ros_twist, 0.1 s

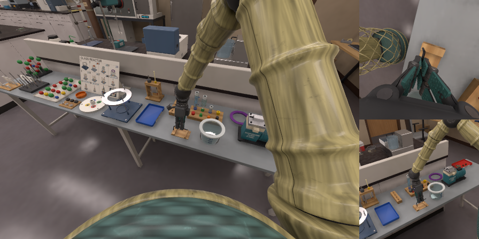R 661 -1 84, -23 7 -97, 92 -31 -24, 4. Base. Head 0 46. Camera 132 -1 691, 70 0 -72, 0 -100 0

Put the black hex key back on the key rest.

twist: {linear: {x: -0.003, y: 0.002, z: -0.079}, angular: {x: 0.00, y: 0.00, z: 0.00}}
gripper: {position: 0.000}
cmd_vel: {linear: {x: 0.000, y: 0.000}, angular: {z: 0.00}}
head: {pan: 0.00, tilt: 0.00}
